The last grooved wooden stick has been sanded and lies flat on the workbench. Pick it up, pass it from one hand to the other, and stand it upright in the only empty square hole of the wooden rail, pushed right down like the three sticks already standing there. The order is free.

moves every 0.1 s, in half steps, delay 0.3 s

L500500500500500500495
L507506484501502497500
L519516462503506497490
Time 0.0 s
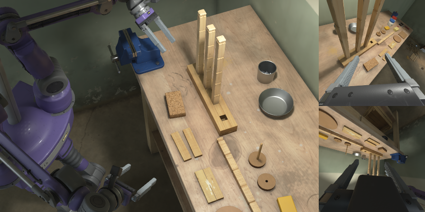C554 R472801408544557570415500553080e365750430 L494796531560562449463464414080e366746512

L528526437504510494500
L533532416508512493495
L532534403511512489500
L528532398511510489495
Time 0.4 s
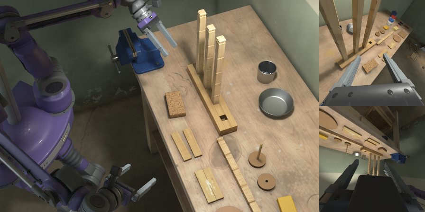C554 R472801408544557570415500553080e365750430 L497798525559561448460466415070e366746513

L526532399511510489500
L526532399511510491500
L525532397511510491500
L525530397511510491500
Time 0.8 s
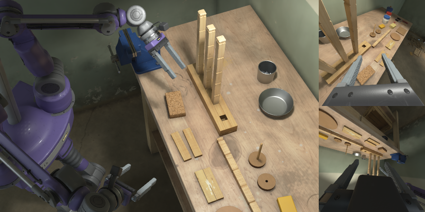C554 R472801408544557570415500553080e365750430 L502804507559561447452474416060e366745519

L526532399511510491500
L528534398511510491500
L532534398511512491500
L536534401511516491500
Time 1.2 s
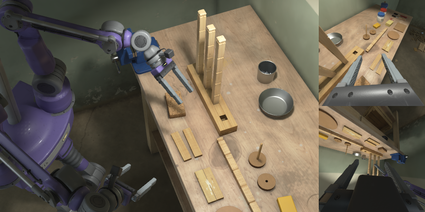C554 R472801408544557570415500553080e365750430 L508812482560561448444486419060e371744525

L541538405510518492500
L547542409507520495500
L556544421503524497500
L567546432501528497500
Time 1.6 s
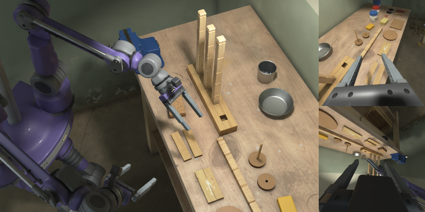C554 R472801408544557570415500553080e365750430 L516820461559562448435497424060e385744524

L577550445497532497500
L583550460493536499500
L585548465491536499500
L583546464491534499500
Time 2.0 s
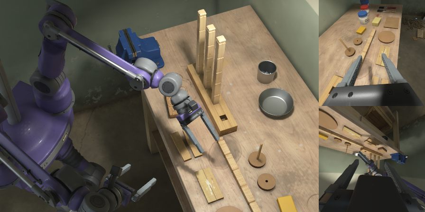C554 R472801408544557570415500553080e365750430 L529829444550562439422501437060e405750517

L570542459494530496500
L550534458498522494500
L526520468498512496500
L509506485
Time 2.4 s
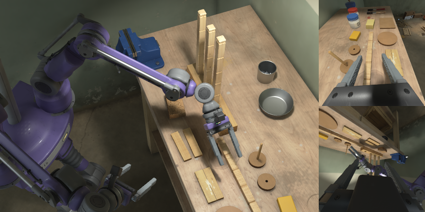C554 R472801408544557570415500553080e365750430 L546840436533557425409498459060e431765511

hold
hold
L500506500500500500494
L502532495
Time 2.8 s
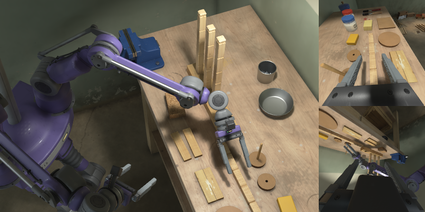C554 R472801408544557570415500553080e365750430 L552843430528556422406500467060e440775508

L504556488503498501489
L504560488
L503550490500500500500
L500528496
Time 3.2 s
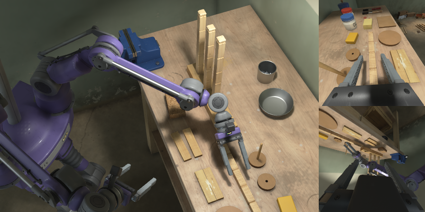C554 R472801408544557570415500553080e366750430 L552848430528556422406500467048e441777507

L499510498
hold
L499500498500500500460
L500500500500500500460
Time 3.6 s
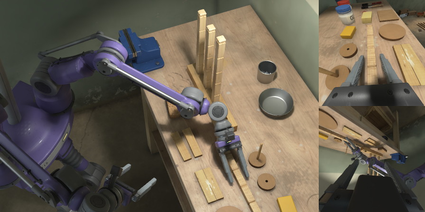C554 R472801408544557570415500553080e365750430 L552856428528556422406500466048e444781506

L500500500500500500460
L500500500500500500463
hold
hold
R503502501499500498495 L500494500
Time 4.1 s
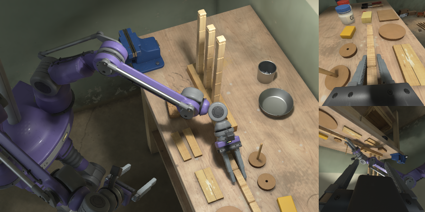C554 R472801408544557570415500553080e365750430 L552857428528556422406500466024e444781506

R520508507496496495500 L496472495502502495500
R539514512494490490490 L488450492504504490500
R560522519489484483500 L473444492507508480500
R572528523487482477495 L461448499509512470500
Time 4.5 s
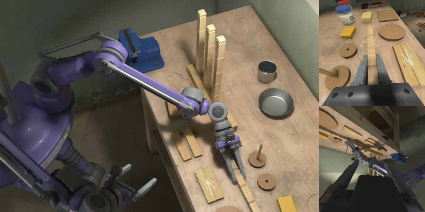C554 R472801408544557570415500553080e365750430 L552856428528556422406500466023e444781506

R578530527486480476500 L454452510512514467500
R580530528484480476495 L453456521513516469500
R582530527484480476500 L451456533514518471500
R582530527484482476500 L453452543516518470500
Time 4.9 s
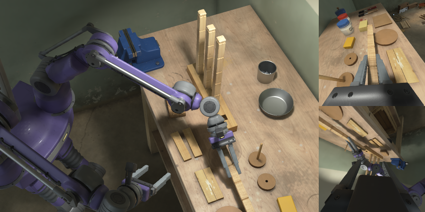C554 R486806412543557570411516542065e373754427 L546844427532556424405519474023e437772506

R581530525486482476500 L453446549516518470500
R580530526486480476500 L454444551517518472500
R580528526486480476500 L461452542513516478500
R575528526485482478500 L470464527508512484500
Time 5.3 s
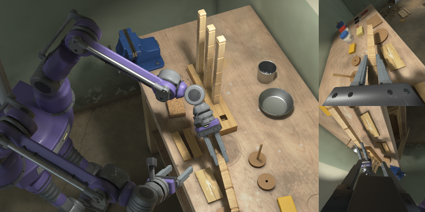C554 R503813418543558570410536525060e385761424 L535834435536557426410542489023e425760511

R562524520488486481500 L484480513504506490500
R546518513492490486500
R525510507494494491500
R508504503
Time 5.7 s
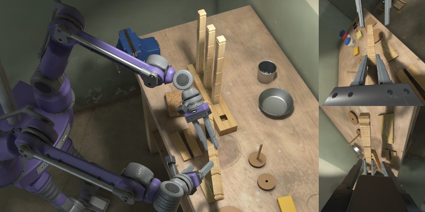C554 R520819423542558570415552507060e397773422 L528825442537557427417556502023e413753516

hold
hold
hold
hold
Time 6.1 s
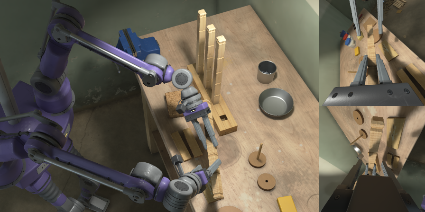C554 R524821425542558570418557502060e402778422 L528825443537557427418557503023e412752516

R510512515500500500496
R519524531500500500492
R525534541
R526534543500502500496
R521528535
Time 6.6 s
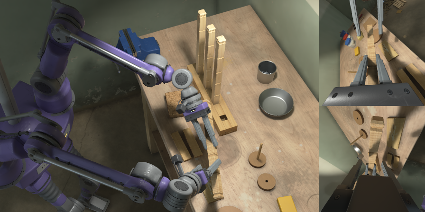C554 R525822426542558570418557502056e403778422 L527825443537557427418557502023e412752516

R514520524
R507510512
hold
hold
